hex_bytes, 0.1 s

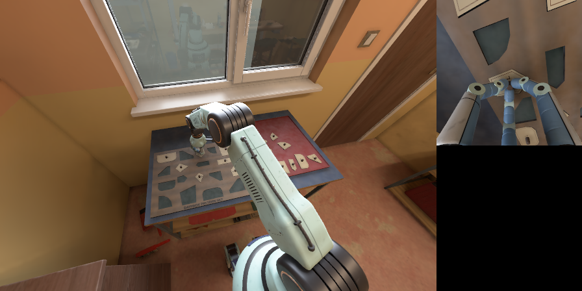R -112 728 534, 0 100 1, -57 1 -82, 7, tips 0 -10 146, 10 6 146, -10 6 146. Base. Head -13 52. Camera 754, 0 78 62, 100 0 0

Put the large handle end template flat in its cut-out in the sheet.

7FF800811800800800F7B8007648508C887387873587A87E800800800800800
